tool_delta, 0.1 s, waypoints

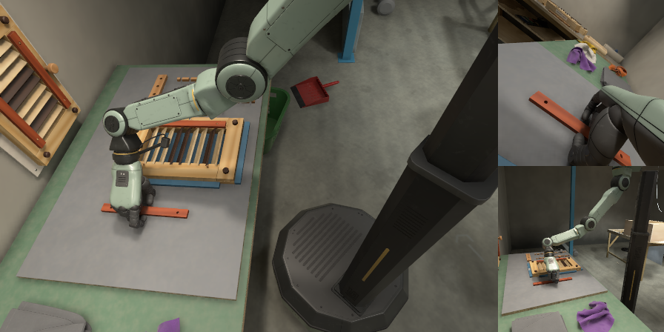R -359 729 384, 0 100 -4, -13 -4 -99, 18, tips 22 31 129, 23 82 130, 8 52 89, -13 48 79. Base. Camera 746, -8 81 58, 100 10 0

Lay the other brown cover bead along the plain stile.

R502501505500500500501t500499500i499501501m500501498r500500500 B500500501
